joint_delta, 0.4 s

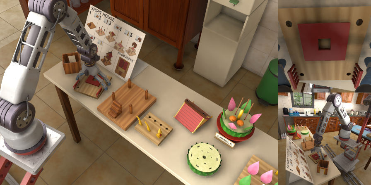R joints -1 43 117 1 20 85, 753 6 817, 0 0 -100, 9 -100 0, 126, tips 18 -92 135, 18 92 135, -18 92 135, -18 -91 135. Torso joints 445. Base. Camera -48 -718 1997, 56 30 -77, 48 -88 1

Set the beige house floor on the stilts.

R500512499500488499500t500502502i500497502m500496502r500503502 B500500500
